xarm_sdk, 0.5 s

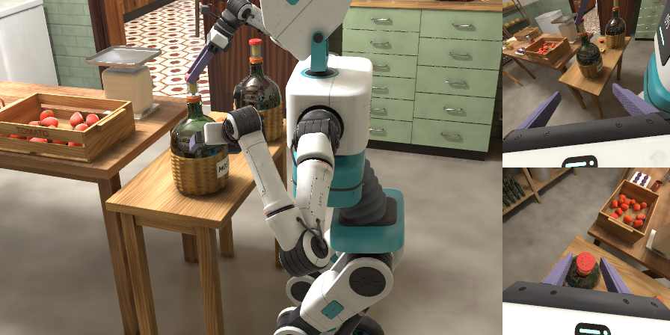R 492 -190 1106, 60 17 -78, 28 -96 0, 68. L 297 215 1060, 43 -71 -55, -88 -45 -11, 128. Base. Camera -104 1563 1693, 21 -87 -45, -98 -21 -5
right.set_servo_cartesian([491.5, -189.9, 1106.1, -179.7, -38.4, 15.8])
right.set_gripper_position(450)
left.set_servo_cartesian([297.0, 214.8, 1060.0, -168.5, -55.8, -72.5])
left.set_gripper_position(850)
base.move(0.0, 0.0, 0.0)

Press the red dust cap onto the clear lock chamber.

right.set_servo_cartesian([479.5, -203.9, 1125.3, -179.6, -38.4, 15.7])
left.set_servo_cartesian([297.1, 214.7, 1059.8, -168.5, -55.8, -72.5])
